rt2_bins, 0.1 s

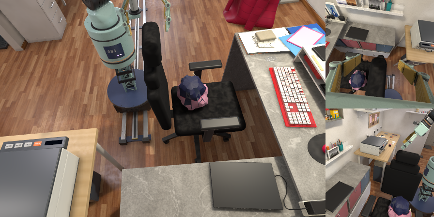R 556 233 1249, 52 -8 -85, -16 -99 0, 144. Base. Camera 1250 183 1748, -52 4 -85, 22 97 -8

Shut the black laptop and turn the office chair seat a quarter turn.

0 124 128 120 128 128 128 46 128 128 128
